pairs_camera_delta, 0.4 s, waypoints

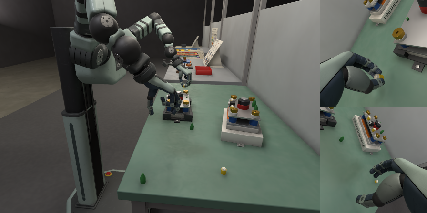R 8 12 596, -1 93 37, 97 -8 22, 53, tips 13 7 105, 20 71 106, 5 72 106, -8 34 55. L 140 -124 1148, 0 93 36, -89 -16 43, 7, tips 13 -29 104, 19 -48 105, 5 -50 105, -8 -36 47. Base. Camera 1248, 1 -93 -37

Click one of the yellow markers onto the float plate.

R: position x=+0 y=+1 z=-1 rotation rx=+0.1 ry=+0.0 rz=+0.0 grip=+1 thumb thumb_x=+0 thumb_y=-1 thumb_z=+0 index index_x=+0 index_y=+0 index_z=+0 middle middle_x=+0 middle_y=+0 middle_z=+0 ring ring_x=+0 ring_y=+0 ring_z=+0 | L: position x=-22 y=+5 z=-89 rotation rx=-0.2 ry=-14.1 rz=-5.4 grip=-7 thumb thumb_x=+1 thumb_y=-10 thumb_z=-3 index index_x=-1 index_y=+4 index_z=-1 middle middle_x=+0 middle_y=+6 middle_z=-2 ring ring_x=+0 ring_y=+0 ring_z=+0 | base forward=+0 left=+0 turn_left=+0.0
